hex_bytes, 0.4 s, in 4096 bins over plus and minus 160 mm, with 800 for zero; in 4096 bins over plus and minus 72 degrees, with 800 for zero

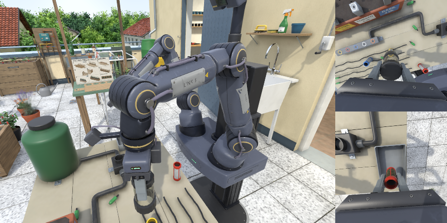R -193 462 753, 0 100 0, -43 0 91, 32. L -62 332 279, 0 100 0, -4 0 100, 51. Base. Camera 1386, -1 45 89, 100 1 0

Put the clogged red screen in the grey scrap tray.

800805945800800800BEF7FB8017FE800800800A5B800800800
